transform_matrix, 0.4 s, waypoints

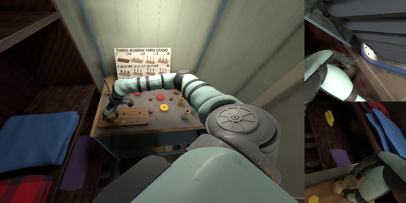R 446 -54 911, 0 -1 -100, -4 100 -1, 27, tips 13 20 104, 18 59 105, 4 59 105. L 39 247 466, -25 13 -96, -85 44 28, 81, tips 13 10 103, 18 -89 104, 3 -90 105. Base. Head -36 48. Camera 86 -46 1435, 50 -39 -77, -58 -81 4
right matrix: -0.999 -0.038 0.005 0.446 -0.038 0.999 -0.008 -0.054 -0.005 -0.008 -1.000 0.911; gripper: 0.027; thumb: 0.013 0.020 0.104; index: 0.018 0.059 0.105; middle: 0.004 0.059 0.105
left matrix: -0.461 -0.851 -0.253 0.039 -0.887 0.442 0.130 0.247 0.001 0.284 -0.959 0.466; gripper: 0.081; thumb: 0.013 0.010 0.103; index: 0.018 -0.089 0.104; middle: 0.003 -0.090 0.105
base: 0.000 0.000 0.000
head: -0.621 0.836

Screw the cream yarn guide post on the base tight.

right matrix: -0.680 -0.733 -0.005 0.446 -0.733 0.680 0.004 -0.053 0.000 0.006 -1.000 0.912; thumb: 0.013 0.019 0.104
left matrix: -0.461 -0.851 -0.252 0.039 -0.887 0.442 0.130 0.247 0.001 0.284 -0.959 0.466
